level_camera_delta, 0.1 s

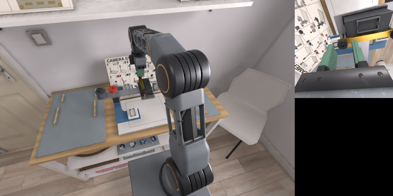R -40 421 541, -1 100 -1, 21 -1 -98, 36. Base. Head -15 50. Camera 737, 0 77 64, 100 0 0

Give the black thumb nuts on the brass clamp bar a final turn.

R504487481500479500500 B500500500 E500500
